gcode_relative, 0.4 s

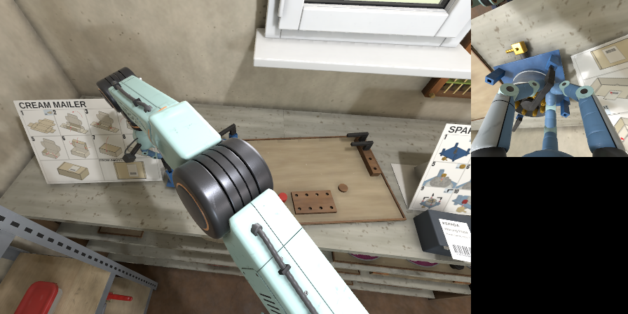R 353 575 991, 6 -10 -99, 53 85 -5, 6, tips 0 -17 146, 6 6 142, -6 6 142. Base. Camera 40 235 1545, 56 20 -81, 33 -94 0

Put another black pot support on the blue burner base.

G91 G1 X0.0 Y0.3 Z-8.0 A0.0 B0.0 C0.5 S0.0
